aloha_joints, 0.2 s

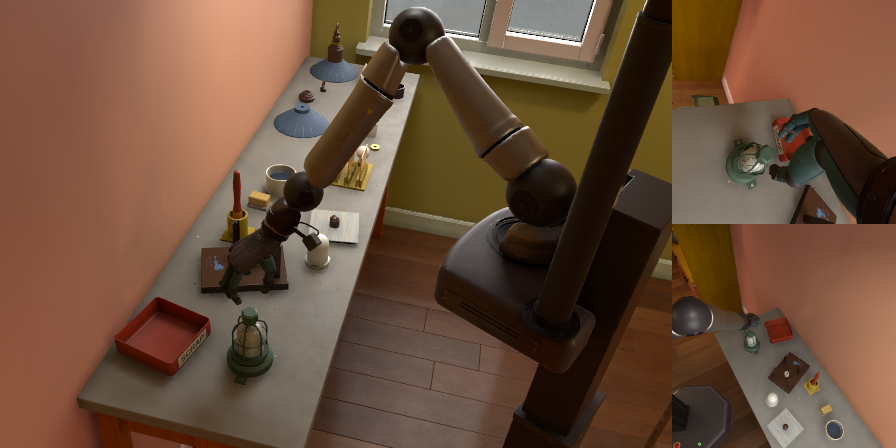R joints 5 61 36 104 144 1 157, 476 277 197, 0 0 -100, 39 92 0, 44, tips 15 17 125, 23 76 125, 7 76 125, -10 40 66, -21 39 60. Torso joints 918. Base. Camera -237 965 1134, 48 -64 -61, -76 -64 7
[0.090, 1.057, 0.626, 1.814, 2.508, 0.010, 2.748, 0.46, 0.015, 0.017, 0.125, 0.023, 0.076, 0.125, 0.007, 0.076, 0.125, -0.010, 0.040, 0.066, -0.021, 0.039, 0.060, 0.918, 0.000, 0.000, 0.000]

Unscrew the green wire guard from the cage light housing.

[0.077, 1.059, 0.610, 1.813, 2.515, 0.024, 2.753, 0.46, 0.015, 0.017, 0.125, 0.023, 0.077, 0.126, 0.007, 0.076, 0.125, -0.010, 0.040, 0.066, -0.021, 0.039, 0.060, 0.918, 0.000, 0.000, 0.000]
